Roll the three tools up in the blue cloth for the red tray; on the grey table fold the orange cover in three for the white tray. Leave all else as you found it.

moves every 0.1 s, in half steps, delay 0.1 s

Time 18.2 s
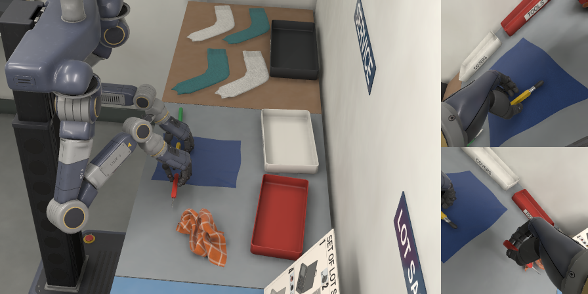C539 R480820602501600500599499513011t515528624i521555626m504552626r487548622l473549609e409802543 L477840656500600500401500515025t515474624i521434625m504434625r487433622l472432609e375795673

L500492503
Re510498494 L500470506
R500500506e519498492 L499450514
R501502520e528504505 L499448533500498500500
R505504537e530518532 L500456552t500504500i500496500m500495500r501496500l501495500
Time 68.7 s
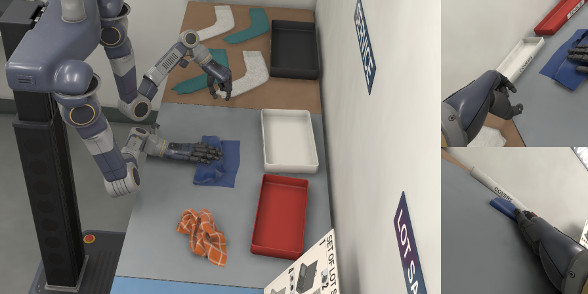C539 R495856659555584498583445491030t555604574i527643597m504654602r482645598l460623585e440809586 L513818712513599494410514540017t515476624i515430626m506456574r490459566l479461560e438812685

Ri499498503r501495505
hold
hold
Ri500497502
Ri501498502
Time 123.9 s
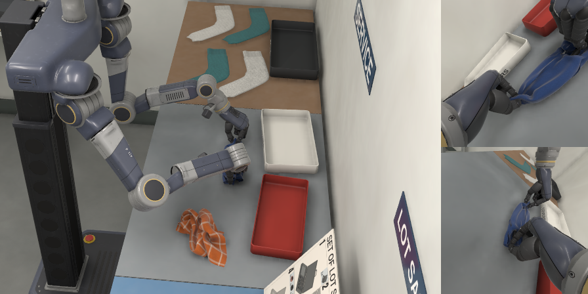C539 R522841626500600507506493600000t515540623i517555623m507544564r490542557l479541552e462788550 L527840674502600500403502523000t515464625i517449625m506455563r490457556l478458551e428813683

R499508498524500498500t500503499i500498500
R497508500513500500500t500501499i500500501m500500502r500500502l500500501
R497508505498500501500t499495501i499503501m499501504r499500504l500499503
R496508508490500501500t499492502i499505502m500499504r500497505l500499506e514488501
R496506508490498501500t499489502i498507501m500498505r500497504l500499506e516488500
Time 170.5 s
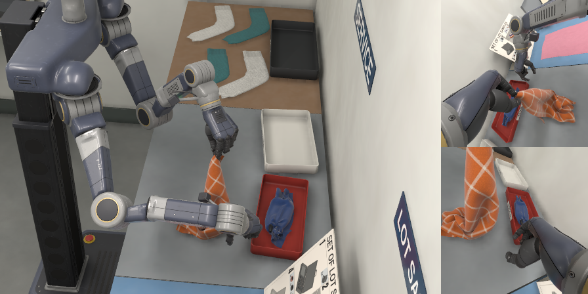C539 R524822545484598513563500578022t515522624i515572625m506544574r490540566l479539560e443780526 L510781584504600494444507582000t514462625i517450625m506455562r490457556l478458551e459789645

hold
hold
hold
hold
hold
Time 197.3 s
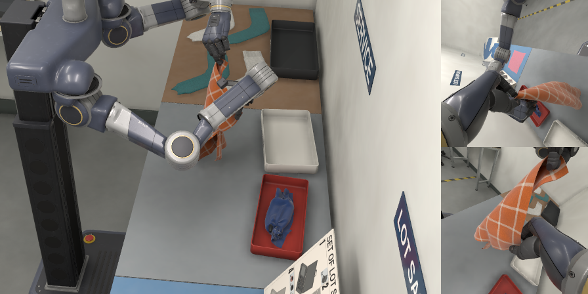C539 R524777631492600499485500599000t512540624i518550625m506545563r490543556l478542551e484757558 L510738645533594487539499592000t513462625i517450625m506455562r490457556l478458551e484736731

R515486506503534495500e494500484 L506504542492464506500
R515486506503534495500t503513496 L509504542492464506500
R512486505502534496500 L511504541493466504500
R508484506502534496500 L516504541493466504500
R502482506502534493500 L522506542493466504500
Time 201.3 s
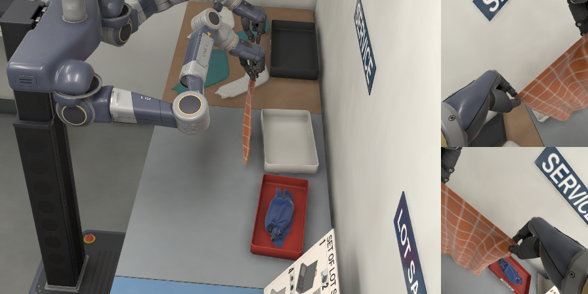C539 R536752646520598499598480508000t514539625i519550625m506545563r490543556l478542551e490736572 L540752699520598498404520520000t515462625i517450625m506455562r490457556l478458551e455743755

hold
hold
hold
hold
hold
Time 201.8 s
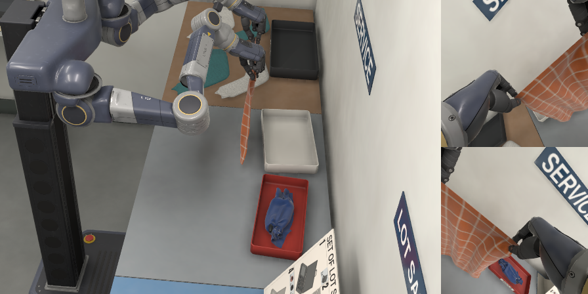C539 R537752646520598499598480508000t514539625i519550625m506545563r490543556l478542551e490736572 L540752699520598498404520520000t515462625i517450625m506455562r490457556l478458551e455743755

hold
hold
hold
hold
hold
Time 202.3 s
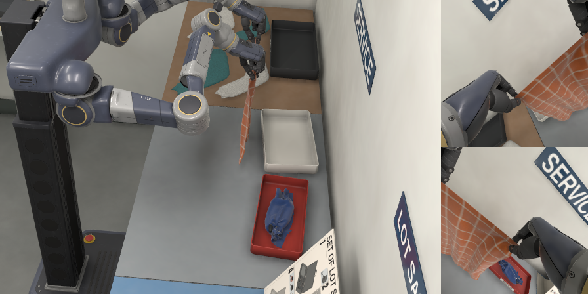C539 R537752646520598499598480508000t514539625i519550625m506545563r490543556l478542551e490736572 L540752699520598498404520520000t515462625i517450625m506455562r490457556l478458551e455743755

hold
hold
hold
hold
hold
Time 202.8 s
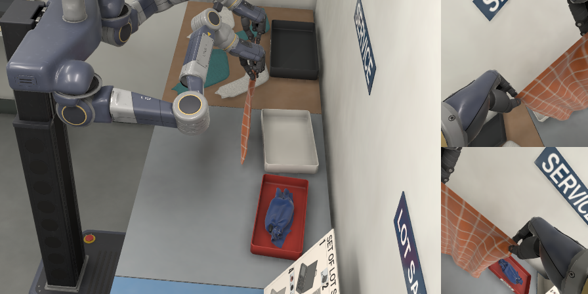C539 R537752646520598499598480508000t514539625i519550625m506545563r490543556l478542551e490736572 L540752699520598498404520520000t515462625i517450625m506455562r490457556l478458551e455743755

hold
hold
hold
hold
hold
R475528498500500494500 L476528499499498493500
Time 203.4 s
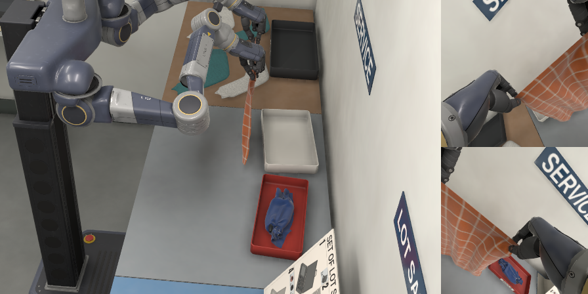C539 R537752646520598499598480508000t514539625i519550625m506545563r490543556l478542551e490736572 L540752699520598498404520520000t515462625i517450625m506455562r490457556l478458551e455743755

R452554499499502490500 L453556500498498488500
R439558502499502490500 L439560502499500490500
R432552503e496526495 L432552503e434548512
R430550501501500502500e497522500 L429548503e433540507
R430548501 L430546501500500503500e434538503
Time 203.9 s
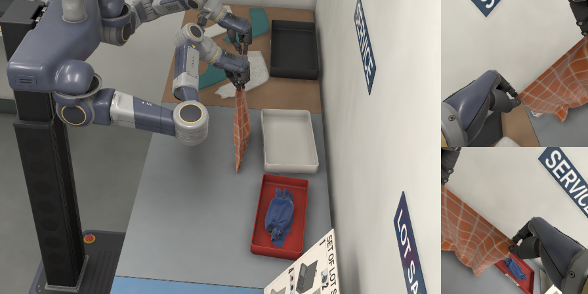C539 R523765647526596498596474507000t514539625i519550625m506545563r490543556l478542551e490744570 L526765700527596498406526519000t515462625i517450625m506455562r490457556l478458551e437758758

R429546503500500506500 L429546503500500506500e432540497
R427544504 L427546504501500507500e430536494
R426544502500500506500 L427544504e424536488
R426546502500500506500e501500517 L427544504501500504500e419538482
R426544502500500506500e506474519 L426544502501500507500e414536476
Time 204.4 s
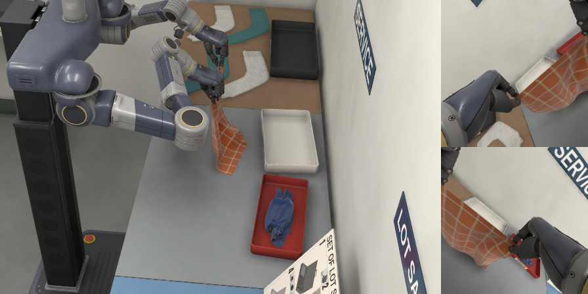C539 R504778648522597499597478507000t514539625i519550625m506545563r490543556l478542551e490749574 L507778701523597499405523519000t515462625i517450625m506455562r490457556l478458551e416770755

R430542501500500506500e507468523 L430542501501502507500e415540465
R448532500500500506500e504478520 L449532501e448576442
R466520500e503486516 L467518502500500503500e493614414
R474516501500500503500e502488514 L474514501e525630384
R476516499500500503500e502488514 L476516499501500504500e536616372
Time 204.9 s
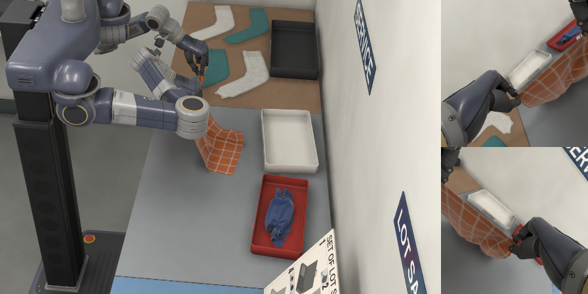C539 R489787649519598499598481507000t514539625i519550625m506545563r490543556l478542551e491743580 L493787702520598498404520520000t515462625i517450625m506455562r490457556l478458551e406794734

R473514499500500503500e502488514 L473516499e536588375
R470514499e500482516 L470514499e534564382
R472514500501500502500e501478517 L472516500500500503500e530546396
R482508500e501484510 L482510500e519522439
Le507504484
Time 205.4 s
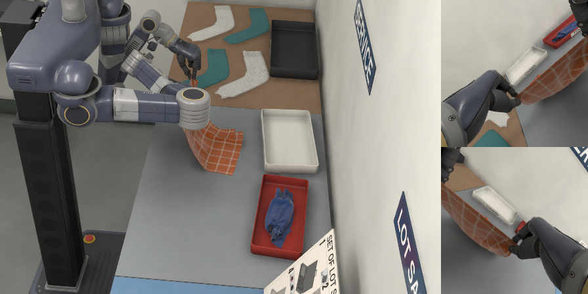C539 R483791650518598499598482507000t514539625i519550625m506545563r490543556l478542551e491739585 L486791703518598498404518520000t515462625i517450625m506455562r490457556l478458551e414811705

R499500498 L497500500501500502500
hold
hold
hold
hold
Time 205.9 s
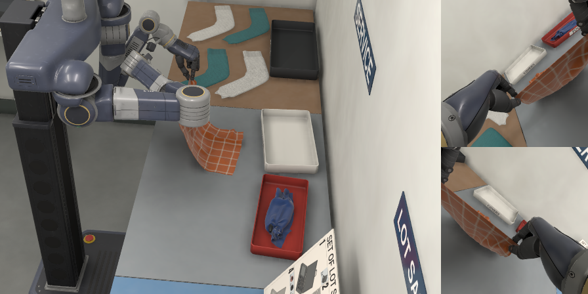C539 R483792650517598499598483507000t514539625i519550625m506545563r490543556l478542551e491739584 L486792703517598499404517520000t515462625i517450625m506455562r490457556l478458551e414811705

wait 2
R525496492500504500500e500468482 L533496490500504500500e521492534
R552494484499508498500e498456467 L568494482502508499500e539480574
R565492481500510497500e498470457 L584492479500512497500
R564492480500510497500e496488464 L584492479499510496500
R563494481499510496500e499494464 L581494478499510496500
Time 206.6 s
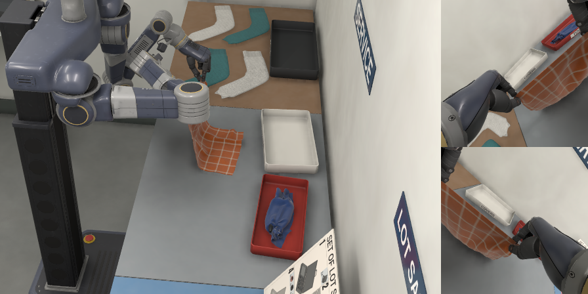C539 R494791647518598497598482501000t514539625i519550625m506545563r490543556l478542551e491732577 L501791699518598498405518526000t515462625i517450625m506455562r490457556l478458551e424805722

R563502481499508496500e497496471 L577502479500508494500
R563516481500506494500e496504474 L573516481499506493500
R562528484499504493500e499512477 L570528483498504491500
R564540485499500493500e499530477 L568540484498502491500
R564548485501500492500 L566548486499500490500e510514481
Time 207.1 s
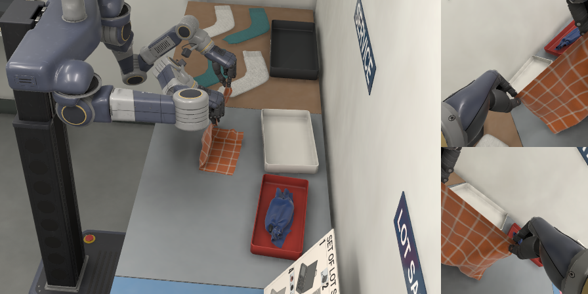C539 R512795642522597495597477496000t514539625i519550625m506545563r490543556l478542551e490735570 L522795694522597496408522532000t514462625i517450625m506455562r490457556l478458551e433802724

R564552485499500490500 L566552486499498490500e513516484
R564550485499500490500 L564552485498498491500e511510485
R555548488499500490500 L555550488498500488500e503508482
R539550490499500490500 L540550492498500488500
R507550496498500488500 L509550498498500488500
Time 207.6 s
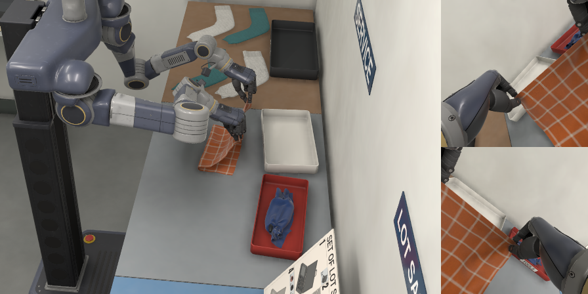C539 R530809639530595494595470496000t514539625i519550625m506545563r490543556l478542551e490743569 L539809691530595494410530531000t514462625i517450625m506455562r490457556l478458551e435805720

R477548504498500488500e501534526 L477550504498500488500
R450548509499500490500e500534531 L450550509498500488500
R435548510499500490500e499540533 L435548510499500490500
R435546510499500493500e496544532 L438542510499500493500
R441544508499500496500e493542532 L447540508499500496500e487500320
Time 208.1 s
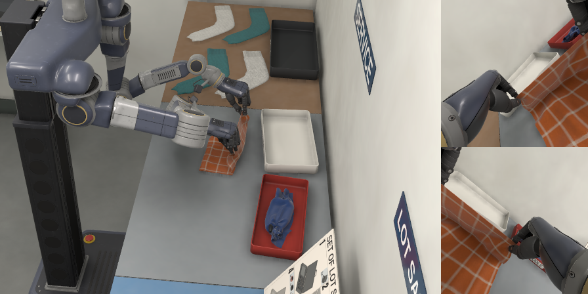C539 R521822641539592492592461497000t514539625i519550625m506545563r490543556l478542551e489753577 L530822693539592493413539531000t514462625i517450625m506455562r490457556l478458551e418813688

R447542508499500496500e492538531 L448542507499500496500e496482356
R450542509e490538532 L444546505e491478400
R454542508500500497500 L448544507500500500500
R460538508 L457540508500500500500
R468530506499500498500t502511496i500491496r500500501l500500501 L468532506t501489497i501509497m500500501r500500501
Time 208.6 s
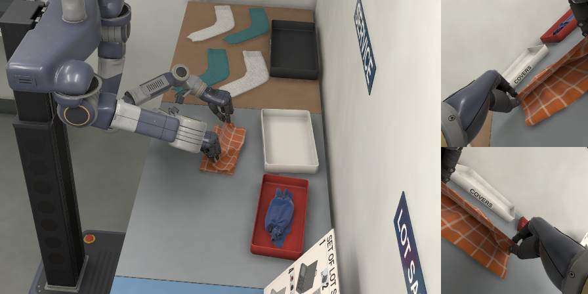C539 R508834643542590492591458497000t514539625i519550625m506545563r490543556l478542551e486764584 L517834695542590492414542530000t514462625i517450625m506455562r490457556l478458551e417808660

R477522504t502501499i498502500m500499504r500500503l501498502 L477522504t501499499i500498500m500501505r500501502l501502502
R484512500500500503500t501490500i497515501m500500506r500498508l501498505 L483514501500502503500t501510499i499485500m500502510r500502505l501502506
R490504501501500504500t502487499i498520500m500498508r500499506l501498507 L490504501501500504500t501514499i498481500m500500508r500502508l501502508
R496498501501500504500t502486499i498520499m500499507l500499506 L496498501501500504500t500514499i498481499m500500506
R497496500501500504500t500492499i499511499m500500502r500500502 L497496500501500504500t500508500i499491500r500501505
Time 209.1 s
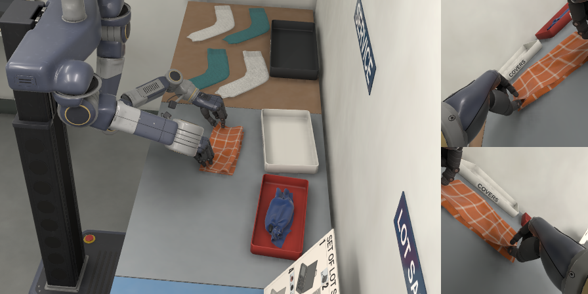C539 R503838644540591492591459497009t515529625i516563626m506543570r490541563l479539557e485767586 L513838696541591493414541530011t515471624i516436625m507456572r490459563l479461558e416807658

R497494500502500506500t500497500i499503500m500500502r500500502l500500502 L496496501502500506500t500502500i500498500r500500502l500500501
R497494500501500507500m500501502 L496494498501500507500m500500501
R497492500501500510500t500492500i500508500r500500502e505488490 L497492500501500510500t500508500i500492500r500500501
R497490500503500513500t500490500i500510500r500499501e507482484 L497490500502500514500t500511500i500490500
R497488500504500517500r500499501e506482476 L497488500504500517500i500491500
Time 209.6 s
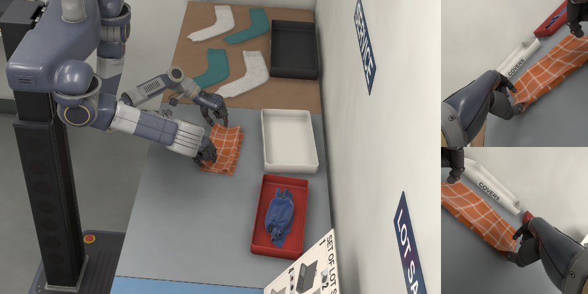C539 R502837644533594493594466497024t515520624i515574625m506544574r490541565l479539560e486764583 L512837696533594494411534531023t515479624i515426625m507456574r490459566l479461559e416809661

R499486498505500522500t500495500e505484469 L499486498505500522500
R499488498505500522500e505484469 L499486498505500522500
R500488500504500520500 L497488500504500520500
R498488501503500519500 L497488500501500517500
R497492500503500513500 L497492500503500513500
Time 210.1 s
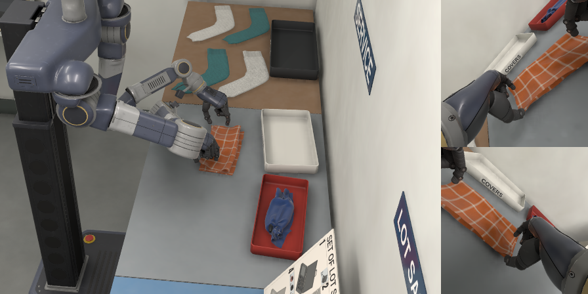C539 R502834644515599497599485496034t515514624i515580625m506544574r490540566l479539560e487761576 L511834696515599498406515532033t515486624i515420625m507456574r490460566l479461559e417813676

R499494498501500507500
L499498498500500503500
hold
hold
hold
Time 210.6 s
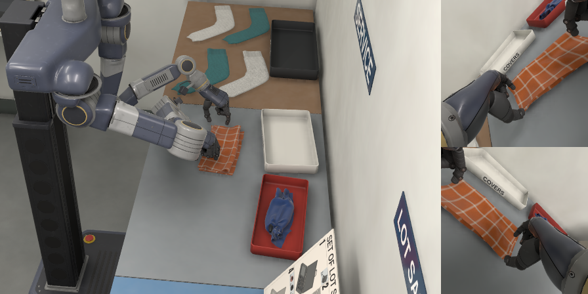C539 R502833644510599498599490495034t515513624i515580625m506544574r490540566l479539560e487760575 L511833696509600498406509532034t515487624i515420625m507456574r490460566l479461559e417813680

hold
R503516503501506502500 L504512486
R505530506503510503500 L509526474
R505530506503508500500 L508528478
R503522503502504499500 L504522489500500500500
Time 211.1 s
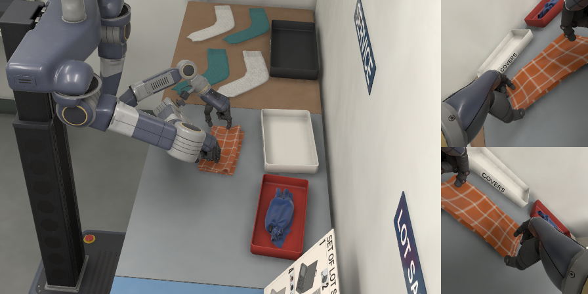C539 R503838645509600498599491490034t515513624i515580625m506544574r490540566l479539560e486764576 L513838693509600498406509532034t515487624i515420625m507456574r490460566l479461559e417813678

R500514500500502500500 L500514497
R497508500e501498504 L497508500
L497502500
hold
hold
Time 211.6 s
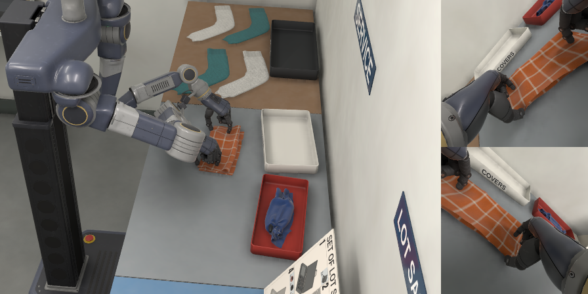C539 R503840646508600498599492489033t515514624i515580625m506544574r490540566l479539560e486764577 L513840692509600498406509532033t515486624i515420625m507456574r490460566l479461559e416813677

R499502498
R499504498
Rt500499501 L499502498500500500500t500501501
R497506500 L499504498
R497508500
R499508498t500503500i500498500 L500506500t501497500i500502500
Rt501507499i501493500m500500498r500500498l500500499 Lt501492499i500507500m500500499r500500498l500500499
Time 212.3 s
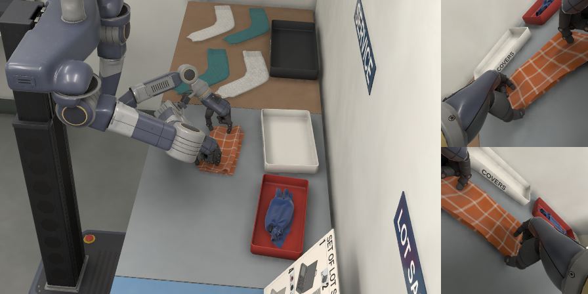C539 R503840646508600499599492489033t514514625i515580625m506544574r490540566l479539560e486764577 L513840692509600499406509532033t514486625i515420625m507456574r490460566l479461559e416813677

R502508499t501511498i501489499m500500497r500500497l501500497 L503506500t501487498i501512499m500500497r500500497l501500497
R503508497t501514498i501488498m500500497r500500497 L504506499t501485498i501513498
R507508496m500500497r500500497l501501497 L506504498t501485498i501511498m500500497r500500497
Rt501513499i501492499m500500497r500500497l501500497 L505502496t501488498i500508498m500500497r500500497l501500498
R505506496t501511499m500500497l500500498 L505502496t501492499i500506499m500500497l500500498
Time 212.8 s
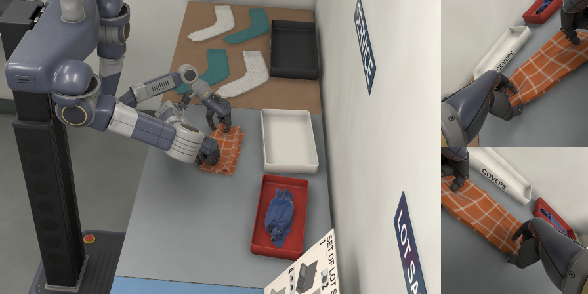C539 R503840646508600499599492489017t515524623i516566623m506544570r490540562l479540556e486764577 L514841693509600499405509532011t515471623i516435623m507456570r490460563l479461557e417813679

R505506496i500495500m500500497r500500497l500500498 L503504497t500494499i500505499m500500497r500500497l500500498
R505506496t500508499i500495499m500500497l500500498 L502504499t500495500i500504500m500500497l500500498
R503506497t500507499i500495499m500500497r500501497l500501498 L502504499t500495499i500504499m500500497r500499497l500499498
R505508496t500507499i500495499m500500497l500501498 L504504499t501494499i501505499m500500497l500499498
R506508498t500507499m500500497r500501498 L506506498t501494499i501505499r500499498l500499498
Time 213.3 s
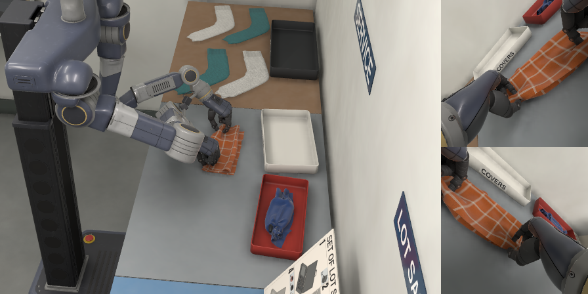C539 R504841646508600499599492490004t516533622i517559623m507544565r490541558l479540553e486764577 L514841692509600498406509532001t515465622i516441623m507456565r490459559l479460553e417813680

R507508496t500507499i500496500m500501498r500501499l500501499 Lm500499498r500499498
Rt501508498i501496499l500501499 L503506497t500494499i500505500l500499499
Rt501507498i501496499r499501499 Lt500493498i500505499r500499499l500499499
Rt501507499i501496499r499501499 Lt501492498r499499499
Lt501491498i501506498
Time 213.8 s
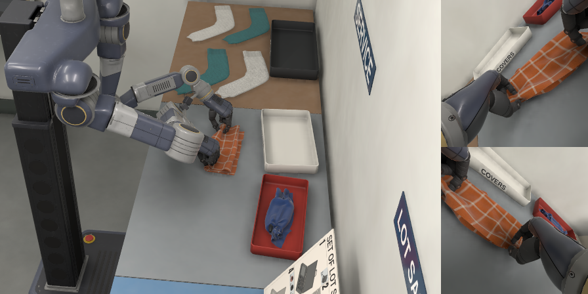C539 R504841645508600499599492490000t516537622i517555623m507545563r490542556l478542551e486764577 L515841692509600498406509532001t515465623i516443623m507455563r490458556l478458551e417813681

Ri500496499r500501499 Lr500499499
Rt500507498i500495499
L503508500
Rt501508498
Ri501495498
hold
R505506496t501512496i502491497 L502506499t501488496i502509497
R505504496 L502504499t501487496i502510497
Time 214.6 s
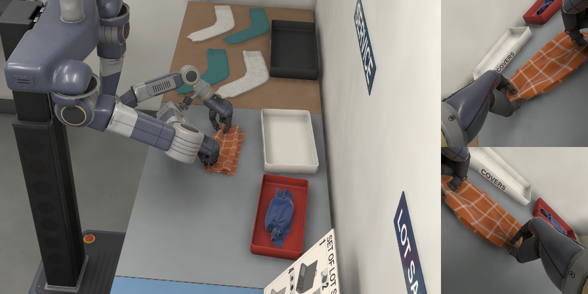C539 R504841645508600499599492490000t516538623i517554623m507545563r490543556l478542551e486764577 L515841692509600498406509532000t515465623i516443623m507455563r490457556l478458551e417813681

R505502496t501513496i501491497 L502500499
R503500497i501490496 Lt501487496i501510496
R502496496 L502496499t501487496i501511496
R500490497499500496500t501513495 L501488502500500497500
R504480499498500491500i502489496 L501478502498500494500
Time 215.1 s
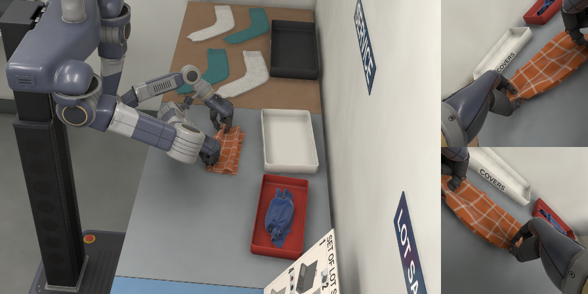C539 R506840645509600498599491489000t516539623i517554623m507545563r490543556l478542551e486764576 L516840692509600498406510532000t516463623i516443624m507455563r490457556l478458551e417813682

R506468500497500490500 L504468502498500491500t501487496i502512496
R504464499497502490500 L504466502498500491500
R504472499498500491500e505484506 L503472500498500491500
R503482500t501513496e504486505 L502482499t500488496i502512496
R500492500500500497500 L500490500
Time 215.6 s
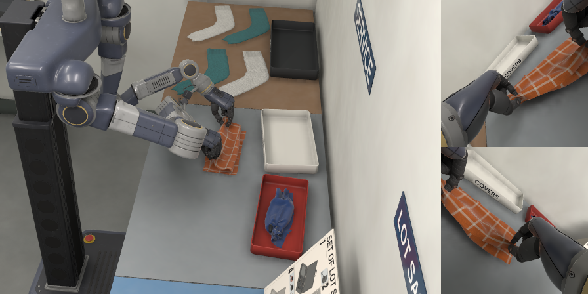C539 R508832645517599496598483490000t516540623i517554624m507545563r490543556l478542551e487760578 L517833692516599496406517531000t517460623i516444624m507455563r490457556l478458551e417813683

Li502513495
Rt501513495i502488495 Lt500487495
Ri502487495
hold
hold
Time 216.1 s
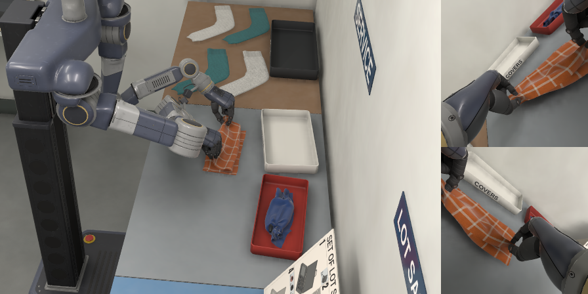C539 R508832645517598496598482489000t516540623i516554624m507545563r490543556l478542551e487760578 L518832692516599496407517531000t516460623i516444624m507455563r490457556l478458551e417813683

hold
Rt501513495
hold
hold
hold
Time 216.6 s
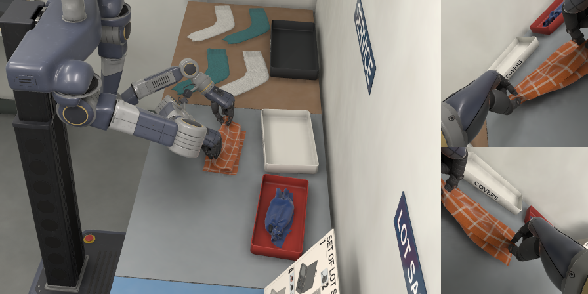C539 R508832645517598496598482489000t516540623i516554624m507545563r490543556l478542551e487760578 L518832692516599496407516531000t516460623i516444624m507455563r490457556l478458551e417813683

hold
hold
hold
Rt501513495
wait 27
R500516497 L494518500
R502530496 L492534499
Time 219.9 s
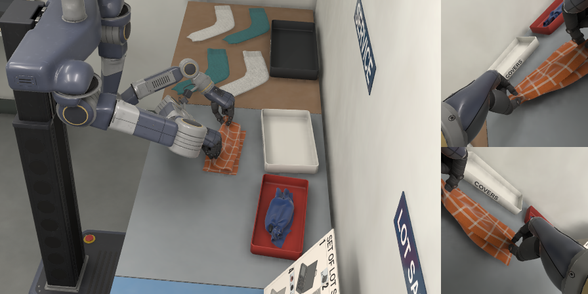C539 R508834645517598496598482489000t516541623i516555624m507545563r490543556l478542551e487761578 L517834693516599496407517531000t516460623i516444624m507455563r490457556l478458551e417813682

R500530494 L490532498
R500522497500500500500 L492522499
R499510498t500507497i501491496m500500502r500499502l500499501 L494512500
R497504500t500497500i500501499m500500504r500498506l500499503 L497506500
Rt499490501i499508501m500497508l501498507
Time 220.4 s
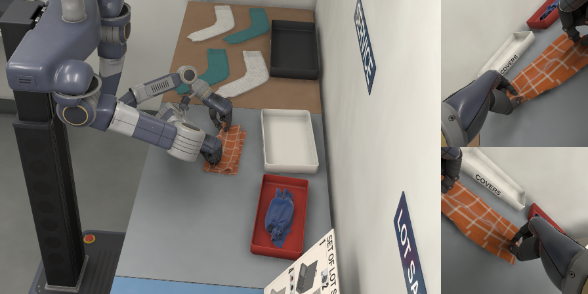C539 R508839644517598496598482489000t516540623i516555624m507545565r490541558l478541552e486764578 L516839693516599496406517531000t516460623i516444624m507455563r490457556l478458551e416812676

Rt499489501i499509501m500499509
Rt499491501r500500502
Rt500497501i499503501r500500502l500500502
Rm499500502r500500502l500500502
R499498498i500499500r500500502
R499496498501500502500r500500502
